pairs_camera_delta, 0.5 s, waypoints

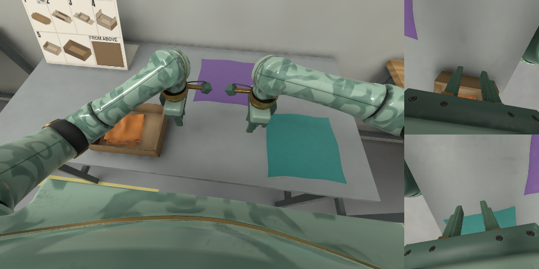R 157 -35 570, 0 46 89, 10 -88 46, 34. L -72 -57 580, 0 45 89, -11 89 -45, 34. Base. Head 7 63. Camera 1400, 0 -45 -89

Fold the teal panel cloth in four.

R: position x=-1 y=+0 z=+0 | L: position x=+0 y=+0 z=+0 | base forward=+0 left=-132 turn_left=+0.0
